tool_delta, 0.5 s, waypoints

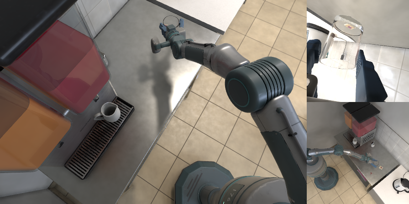R 41 712 667, -30 41 86, -94 -1 -33, 86. Camera 842, -1 94 35, 100 1 0

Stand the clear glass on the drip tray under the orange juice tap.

R541617357487500493483
